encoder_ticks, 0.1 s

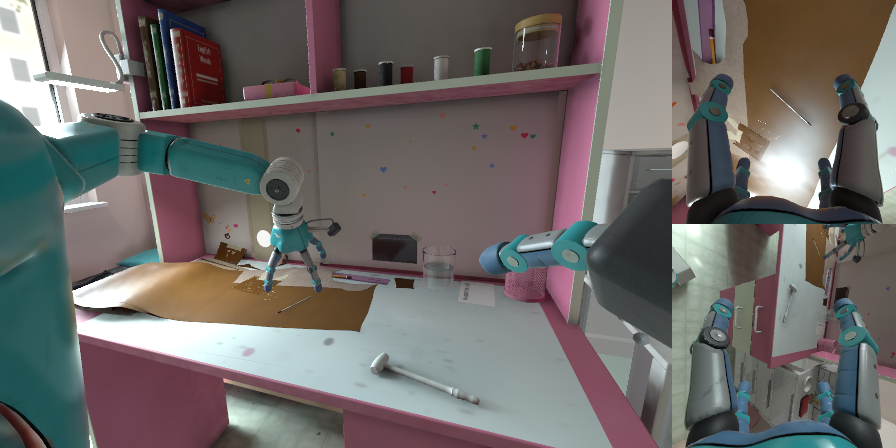R joints 56 29 -24 130 70 -89 70, 385 -21 240, 22 72 -66, 91 9 40, 126, tips 0 -73 123, 72 0 123, 0 72 123, -72 0 123. L joints 33 99 -40 113 -107 75 -42, 404 556 95, 16 32 -93, 30 -92 -26, 126, tips 0 72 123, 73 0 123, 0 -73 123, -73 0 123. Torso joints 321. Camera 217 -82 345, 40 89 -22, 91 -41 -4
2680,2381,1773,3531,2840,1033,2848,126,0,-73,123,72,0,123,0,72,123,-72,0,123,2429,3177,1594,3331,832,2907,1575,126,0,72,123,73,0,123,0,-73,123,-73,0,123,321

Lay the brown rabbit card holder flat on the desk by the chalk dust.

2680,2381,1772,3531,2839,1033,2848,126,0,-73,123,72,0,123,0,72,123,-72,0,123,2386,3230,1586,3264,880,2842,1534,126,0,73,123,74,0,123,0,-73,123,-73,0,123,321
